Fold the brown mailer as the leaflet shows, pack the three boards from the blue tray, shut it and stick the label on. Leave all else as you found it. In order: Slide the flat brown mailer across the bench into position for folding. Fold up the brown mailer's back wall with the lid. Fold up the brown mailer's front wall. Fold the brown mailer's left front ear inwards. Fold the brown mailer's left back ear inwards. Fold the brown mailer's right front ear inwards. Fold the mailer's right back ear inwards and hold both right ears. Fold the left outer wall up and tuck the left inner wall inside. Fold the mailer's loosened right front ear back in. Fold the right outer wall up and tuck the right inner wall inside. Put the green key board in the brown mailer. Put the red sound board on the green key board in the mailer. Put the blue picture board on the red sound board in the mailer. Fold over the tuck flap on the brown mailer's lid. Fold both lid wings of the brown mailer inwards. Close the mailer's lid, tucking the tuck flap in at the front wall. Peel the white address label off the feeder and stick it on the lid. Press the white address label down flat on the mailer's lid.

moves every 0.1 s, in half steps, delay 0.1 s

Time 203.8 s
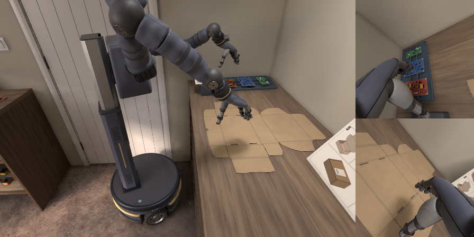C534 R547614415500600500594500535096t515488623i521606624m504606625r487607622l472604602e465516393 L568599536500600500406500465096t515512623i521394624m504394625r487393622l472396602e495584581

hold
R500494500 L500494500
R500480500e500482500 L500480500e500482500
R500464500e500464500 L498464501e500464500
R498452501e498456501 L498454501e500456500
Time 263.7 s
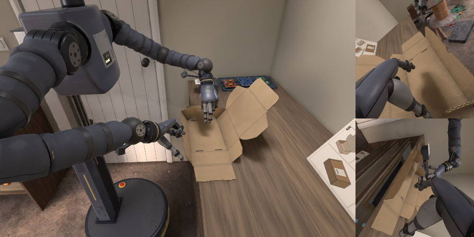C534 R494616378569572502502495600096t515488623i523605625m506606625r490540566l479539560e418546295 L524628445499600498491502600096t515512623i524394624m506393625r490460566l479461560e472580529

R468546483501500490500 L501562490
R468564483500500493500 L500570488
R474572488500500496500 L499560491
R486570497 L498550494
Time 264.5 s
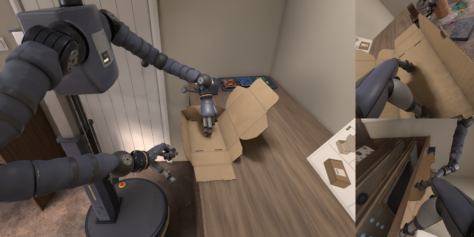C534 R488639374575566503501495600096t515488623i523605625m506606625r490540566l479539560e409565301 L524644442502600496491504599096t515516622i524394624m507395624r490460566l479461560e470586523

R517520501 Lt500494502m499497502
hold
Lt499492502m498496502
Lt499492502m498496502
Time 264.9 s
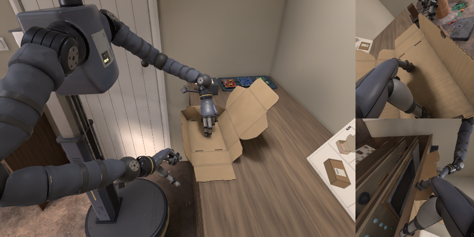C534 R491643374574567503501495600096t515488623i523605625m506606625r490540566l479539560e410566302 L524644442502600496491504599096t515516622i524394624m507395624r490460566l479461560e470586523

Lt499492502
Lt499491503m497496502
R511502498 Lt499491503m497496502
R512504497 Lt499490503
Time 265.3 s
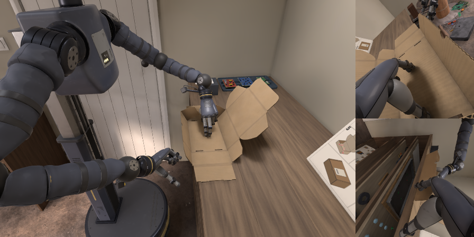C534 R491642374574567503501495600096t515488623i523605625m506606625r490540566l479539560e410566302 L524644442502600496491504599096t515515622i524394624m507395625r490460566l479461560e470586523

R512504497
hold
Lt500490503m497496501
L499540503
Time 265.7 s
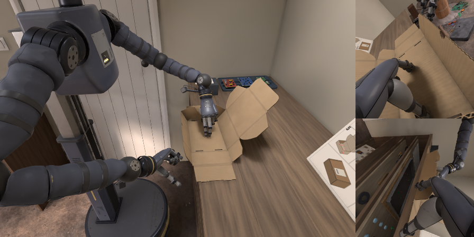C534 R491643374574567503501495600096t515488623i523605625m506606625r490540566l479539560e411566302 L524644442502600496491504599096t515514622i524394624m507394626r490460566l479461560e470586523

R512504500 Lm497495501
R526502500 Lt500490503
R543500501500500504500 Lt500489503m497495501
R550496504501502509500
